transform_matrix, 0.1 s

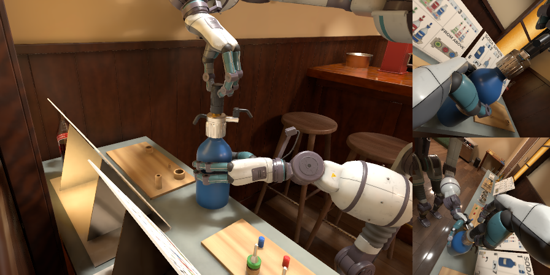R 567 -246 340, 0 0 -100, -26 97 0, 39, tips 22 28 153, 33 88 154, 9 87 154. L 572 -254 125, 47 -87 -17, -88 -47 0, 84, tips 22 -7 153, 31 -111 155, 7 -112 154. Base. Camera 845 367 498, -35 -85 -40, -93 36 3
right matrix: -0.967 -0.255 -0.001 0.567 -0.255 0.967 0.000 -0.246 0.001 0.001 -1.000 0.340; gripper: 0.039; thumb: 0.022 0.028 0.153; index: 0.033 0.088 0.154; middle: 0.009 0.087 0.154
left matrix: 0.079 -0.880 0.468 0.572 -0.155 -0.474 -0.867 -0.254 0.985 -0.004 -0.174 0.125; gripper: 0.084; thumb: 0.022 -0.007 0.153; index: 0.031 -0.111 0.155; middle: 0.007 -0.112 0.154
base: 0.000 0.000 0.000

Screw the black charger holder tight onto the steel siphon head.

right matrix: -0.740 -0.673 -0.007 0.569 -0.673 0.740 -0.007 -0.245 0.010 -0.001 -1.000 0.340
left matrix: 0.086 -0.881 0.465 0.572 -0.155 -0.473 -0.867 -0.254 0.984 0.002 -0.177 0.124; gripper: 0.069; thumb: 0.024 -0.042 0.149; index: 0.030 -0.088 0.155; middle: 0.006 -0.100 0.153
